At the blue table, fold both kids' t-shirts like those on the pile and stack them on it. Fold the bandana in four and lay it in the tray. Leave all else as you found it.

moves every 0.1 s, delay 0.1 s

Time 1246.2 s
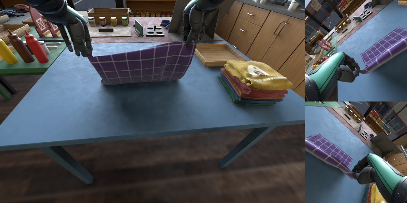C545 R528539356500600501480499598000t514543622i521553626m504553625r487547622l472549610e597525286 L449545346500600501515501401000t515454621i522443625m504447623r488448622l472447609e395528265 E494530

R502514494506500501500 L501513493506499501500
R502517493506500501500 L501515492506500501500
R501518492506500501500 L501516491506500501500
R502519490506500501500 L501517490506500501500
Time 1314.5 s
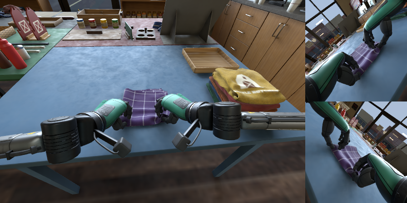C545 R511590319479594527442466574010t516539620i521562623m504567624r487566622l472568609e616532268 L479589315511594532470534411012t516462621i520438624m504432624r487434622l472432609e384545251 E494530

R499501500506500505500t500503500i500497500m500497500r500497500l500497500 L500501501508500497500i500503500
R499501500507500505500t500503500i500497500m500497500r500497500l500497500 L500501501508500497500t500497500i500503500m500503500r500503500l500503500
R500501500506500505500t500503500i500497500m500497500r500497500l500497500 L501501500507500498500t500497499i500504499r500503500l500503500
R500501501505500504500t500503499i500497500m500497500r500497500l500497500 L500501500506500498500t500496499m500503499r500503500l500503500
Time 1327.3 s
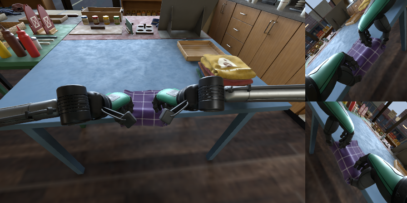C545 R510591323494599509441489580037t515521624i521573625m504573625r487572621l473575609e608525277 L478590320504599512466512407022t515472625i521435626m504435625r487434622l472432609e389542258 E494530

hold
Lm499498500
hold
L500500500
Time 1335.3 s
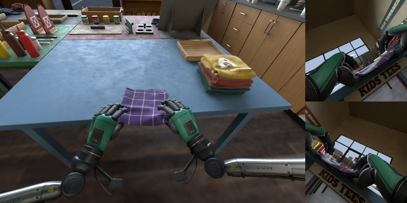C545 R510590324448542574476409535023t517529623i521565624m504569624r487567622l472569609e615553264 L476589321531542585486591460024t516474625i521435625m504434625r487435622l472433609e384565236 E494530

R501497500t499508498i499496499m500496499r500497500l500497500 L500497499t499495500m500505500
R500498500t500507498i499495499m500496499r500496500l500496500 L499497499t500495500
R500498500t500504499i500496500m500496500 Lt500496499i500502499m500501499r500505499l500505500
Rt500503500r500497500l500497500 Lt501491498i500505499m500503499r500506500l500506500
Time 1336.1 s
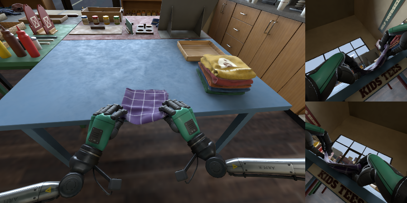C545 R511589324448542574476409534003t517540621i521557624m504560624r487559622l472561609e616553263 L476588321531542585486591460008t515464624i521442626m504441625r487442622l473440609e384564236 E494530

Rt500506498i500495498m500497499r500497500l500497500 Lt502484494i500509497m500505498r500505500l500505500
Ri500494499m500497500 Lt500500501i500498500m500501499r500500499l500500499
Rt500507498r500498500 Lt500496499i500501499m500501499r500501500l500500499
Rm500497500l501499500 Lt501490496i499504498m500503499
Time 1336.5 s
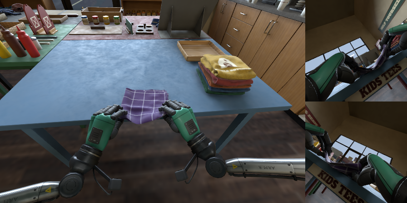C545 R511589324448542574476409535001t517541621i521557624m504558624r487556622l472557609e616553263 L476588321531542585486591460000t515460623i521445625m504444625r488447622l472445609e384564236 E494530

Rt500508497i499493497r500498499l501498500 Lt501487495i499506498m500504499l500501500
Rt500509497i499492497m501496499r500497499
Rl500498500
Li500507498
Rt500510497m500497499
hold
Rl500499500 Lt502488496r500501500l500501500
Rt500510496i500491497m500496498r500498500 Lm500504499
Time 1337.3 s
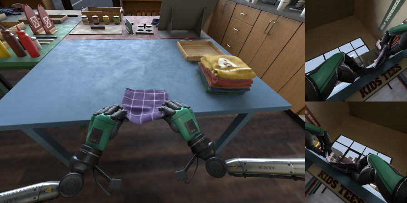C545 R511589324448542574476409535001t517541622i521557625m504556625r487552622l473554609e616553263 L476588321531542585486591460000t515458623i521444625m504445625r487448622l472446609e384564236 E494530

Ri500490497
Lt501488495i500508497
Lt501487495m501505498r500501500l500501500
Rt500511496m500496499l500499500
hold
R500499500 L500499500
R500494501i499490497r501498500 L500494501499500500500
R501488502499501499500t500512496 L499488502498501501500
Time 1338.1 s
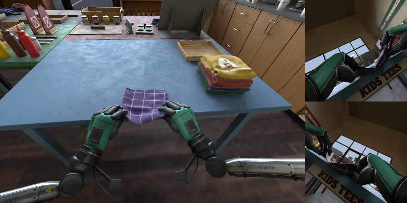C545 R511589324448542574476409535000t517540623i522556625m504555625r487552622l472553609e616553263 L476588321531542585486591460000t516458623i521444625m504445625r487449622l472447609e384564236 E494530

R501483504498501498500m500496498 L499483504498501501500
R500479507497501498500l500499500 L499480505498501501500
R500477510497501498500t500513495i499490496m501495498r500498499e504487500 L499477509497501501500
R500475512497500498500m501495498e504486500 L499475512497500501500
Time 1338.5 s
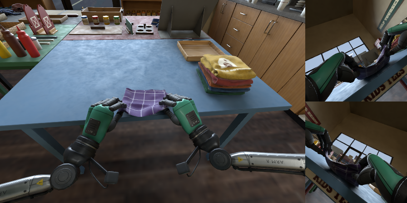C545 R511582327450546573474411538000t517540623i521556626m504555625r488551622l472552609e618550262 L476581323531546583484589457000t516458623i521444625m504445625r487449622l472447609e382561236 E494530

R500473515497500498500e503486500 L499472515497500501500
R500470517497500498500 L499471517496500502500
R500469518497500498500 L498471519496500502500
R500472517497500498500 L499473518497500501500
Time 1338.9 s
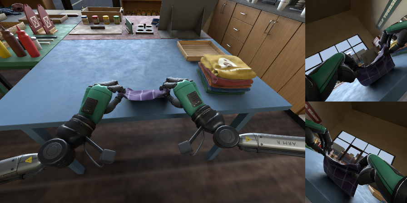C545 R511570334451551571471414542000t517540623i521556626m504554625r488550622l472552609e619544262 L475569329530551581482586452000t516458623i521444625m504445625r487449622l472447609e381555239 E494530

R500482511 L499483511498500501500
L500493504
hold
R500500500
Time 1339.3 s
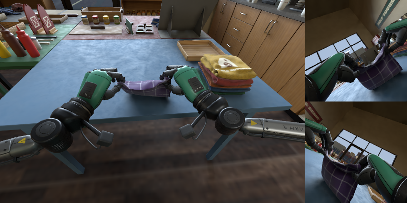C545 R511564337452553570470415544000t517540623i521556626m504554625r488550622l472552609e619541262 L475563333530553579481585450000t516458623i521444625m504445625r487449622l472447609e381552241 E494530

hold
hold
hold
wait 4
R500489508499500499500 L499490507499500500500e501492506
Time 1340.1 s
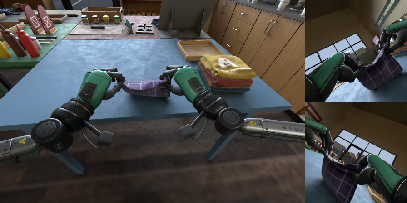C545 R511564338452553570470415544000t517540623i521556626m504554625r488550622l472552609e619541263 L475563333530553579481585450000t516458623i521444625m504445625r487449622l472447609e381552241 E494530

R499478516498500498500 L499479516498500501500
R499473519497500498500 L499474520497500502500
R499475519497500498500 L499475520497500501500
R499476520497500499500e495485509 L499476519497500501500
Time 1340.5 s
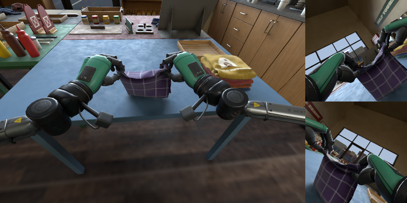C545 R510556344453556568468417546000t517540623i521556626m504554625r488550622l472552609e618538264 L474555340529556578480583448000t516458623i521444625m504445625r487449622l472447609e382548245 E494530

R499476520498500499500 L498477520497500501500
R499477521498500498500 L498478521498500501500
R499479522 L499479522498500501500
R498480523498500499500 L499480523498500501500e507484514
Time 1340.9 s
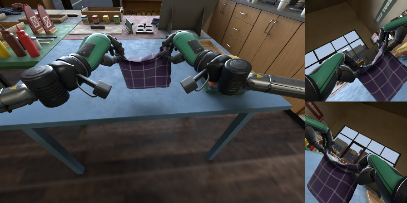C545 R510546353454560566466420549000t517540623i521556626m504554625r488550622l472552609e616532268 L474546349528559575479580444000t516458623i521444625m504445625r487449622l472447609e383542250 E494530

R499481524498500499500 L499481524498500501500
R499481525498500498500 L498481525498500501500
R499482526 L498482526498500501500
R498482526499501499500e486481512 L499483527498500501500
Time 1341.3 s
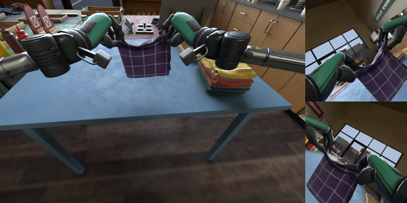C545 R509539364455563564464422551000t517540623i521556626m504554625r488550622l472552609e612526273 L473538359528562573478578442000t516458623i521444625m504445625r487449622l472447609e387536256 E494530

R499484526499501499500 L499485527
R499485526499500499500 L498486526499500500500
R499489526 L498489525
R499489526 L498490526
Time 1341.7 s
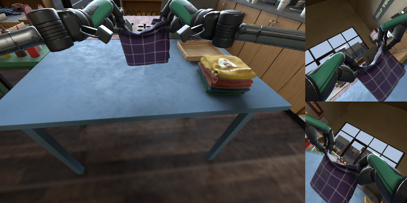C545 R508533375456564563463423553000t517540623i521556626m504554625r488550622l472552609e606519278 L472532371527564572477577440000t516458623i521444625m504445625r487449622l472447609e392531263 E494530

R499491527 L498491527e514489513
R499491528 L499491528
R499492528 L499492528
R499492526 L499494526
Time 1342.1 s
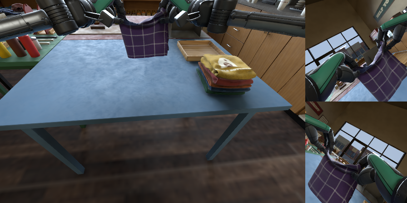C545 R508529387456564563463423553000t517540623i521556626m504554625r488550622l472552609e598516283 L472528383527564572477577440000t516458623i521444625m504445625r487449622l472447609e397526268 E494530

R498493523 L498495524
R499495518 L499496519
R500497513 L499496513
R500498507 L499498507
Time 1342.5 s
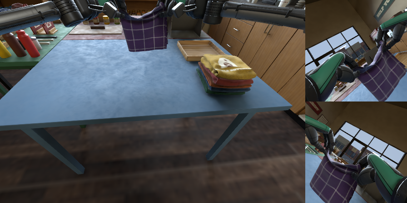C545 R507527396456564563463423553000t517540623i521556626m504554625r488550622l472552609e591514287 L471526392527564572477577440000t516458623i521444625m504445625r487449622l472447609e404523273 E494530

L500499502
hold
L500499499
hold
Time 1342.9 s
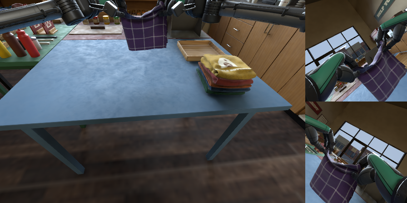C545 R507527397456564563463423553000t517540623i521556626m504554625r488550622l472552609e589514288 L471526393527564572477577440000t516458623i521444625m504445625r487449622l472447609e406523274 E494530

hold
L500499499
hold
hold
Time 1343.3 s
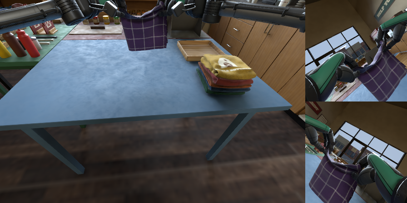C545 R507527397457564563464423553000t517540623i521556626m504554625r488550622l472552609e589514288 L471526393527564572477577440000t516458623i521444625m504445625r487449622l472447609e406523274 E494530

hold
hold
hold
hold
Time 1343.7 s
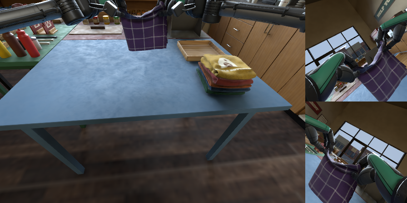C545 R507527397457564563464423553000t517540623i521556626m504554625r488550622l472552609e589514288 L471526393527564572477577440000t516458623i521444625m504445625r487449622l472447609e405523274 E494530

hold
hold
hold
hold
hold
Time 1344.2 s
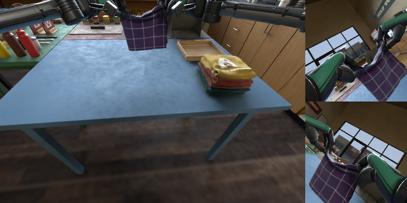C545 R507527397457564563464423553000t517540623i521556626m504554625r488550622l472552609e589514288 L471526393527564572477577440000t516458623i521444625m504445625r487449622l472447609e405523274 E494530

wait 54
B501498500
B504494500
B508489500
B512483500
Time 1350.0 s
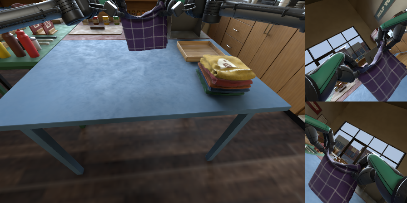C545 R507526397457564564463423552000t517540623i521556626m504554625r488550622l472552609e589514288 L471525393527564572478577440000t516458623i521444625m504445625r487449622l472447609e405523274 E494530

B516477500
B519472500
B522468500
B526463500
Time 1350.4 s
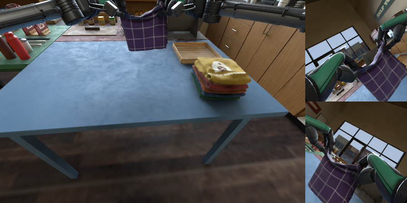C545 R507527397457564563464423553000t517540623i521556626m504554625r488550622l472552609e588514287 L471526393527564572477577440000t516458623i521444625m504445625r487449622l472447609e404523273 E494530

B529459500
B531455500
B532453500
B534451500
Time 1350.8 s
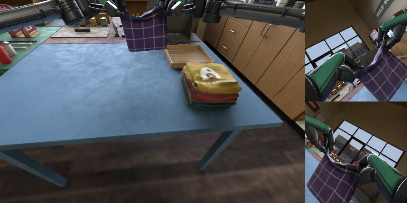C545 R507527397457564563463423553000t517540623i521556626m504554625r488550622l472552609e587514286 L471526393527564572477577440000t516458623i521444625m504445625r487449622l472447609e403523272 E494530

L500499499 B535449500
B536448500
B536448500
B535449500
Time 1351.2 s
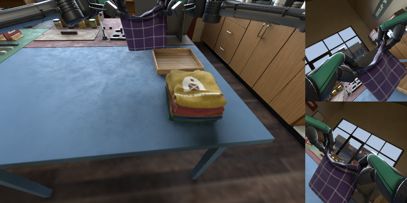C545 R507527397457564563464423553000t517540623i521556626m504554625r488550622l472552609e587514286 L471526393527564572477577440000t516458623i521444625m504445625r487449622l472447609e403523271 E494530

B534450500
B533453500
B531455500
B529458500
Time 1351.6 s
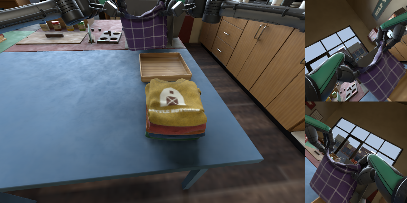C545 R507527397456564563464423553000t517540623i521556626m504554625r488550622l472552609e587514286 L471526393527564572477577440000t516458623i521444625m504445625r487449622l472447609e403523272 E494530

B526462500
B523466500
B520471500
B517476500
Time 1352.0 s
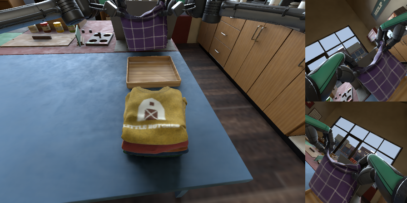C545 R507527397456564563464423553000t517540623i521556626m504554625r488550622l472552609e589514288 L471526393527564572477577440000t516458623i521444625m504445625r487449622l472447609e405523274 E494530

B513482499
B509487500
B505493500
hold
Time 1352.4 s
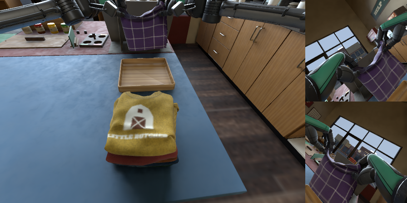C545 R507527397456564563464423553000t517540623i521556626m504554625r488550622l472552609e589514288 L471526393527564572477577440000t516458623i521444625m504445625r487449622l472447609e405523273 E494530

hold
hold
hold
hold
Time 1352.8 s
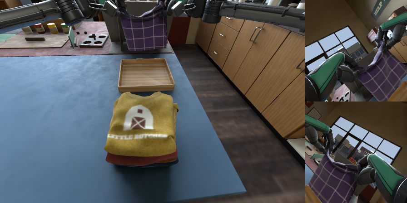C545 R507526397457564563464423553000t517540623i521556626m504554625r488550622l472552609e590514288 L471526393527564572477577440000t516458623i521444625m504445625r487449622l472447609e406523274 E494530

hold
hold
hold
hold
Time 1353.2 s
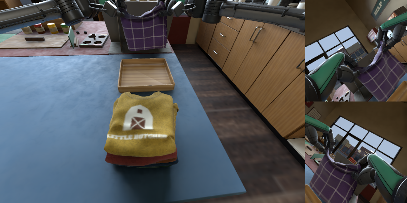C545 R507527397457564563464423553000t517540623i521556626m504554625r488550622l472552609e589514288 L471526393527564572477577440000t516458623i521444625m504445625r487449622l472447609e405523274 E494530

hold
hold
hold
hold
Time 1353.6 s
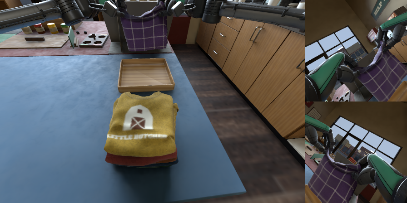C545 R507527397457564563464423553000t517540623i521556626m504554625r488550622l472552609e589514288 L471526393527564572477577440000t516458623i521444625m504445625r487449622l472447609e405523274 E494530

hold
hold
hold
hold
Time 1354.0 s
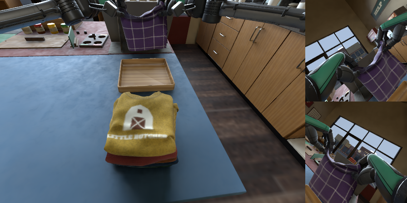C545 R507527397457564563464423553000t517540623i521556626m504554625r488550622l472552609e589514288 L471526393527564572477577440000t516458623i521444625m504445625r487449622l472447609e405523274 E494530

hold
hold
hold
hold
hold
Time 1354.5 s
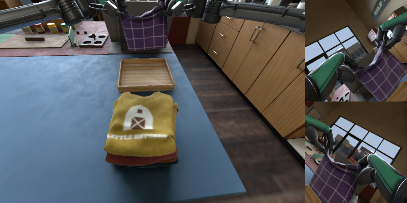C545 R507527397457564563464423553000t517540623i521556626m504554625r488550622l472552609e589514288 L471526393527564572477577440000t516458623i521444625m504445625r487449622l472447609e405523274 E494530

hold
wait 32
R499504502501500500500 L499503502501500500500
R499508506502500501500 L499506506502500499500
R499513509502500502500 L498510509503500499500
